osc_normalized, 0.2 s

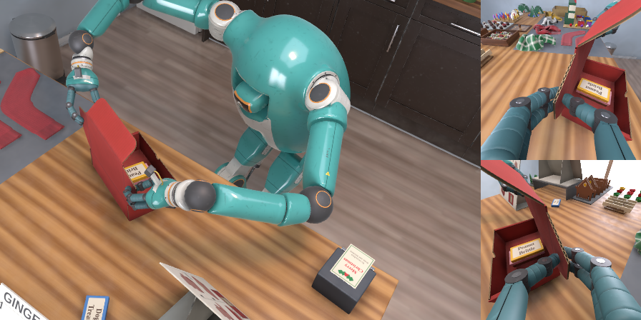R 622 -187 168, 40 73 -55, 88 -48 0, 0, tips 0 -9 145, 12 5 145, -12 9 146. L 643 124 170, 29 -79 -54, -94 -35 1, 0, tips 0 10 144, 12 -5 145, -12 -9 146. Base. Camera 1001 817 1128, -50 -48 -72, -77 63 12

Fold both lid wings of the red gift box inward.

[-0.023, 0.006, -0.005, -0.007, 0.007, -0.081, 1.00, 0.000, 0.000, 0.000, 0.000, 0.000, 0.000, 0.000, 0.000, 0.000, -0.023, -0.005, -0.003, 0.007, 0.014, 0.074, 1.00, 0.000, -0.006, -0.001, 0.000, 0.000, 0.000, 0.000, 0.006, -0.001, 0.000, 0.000, 0.000]
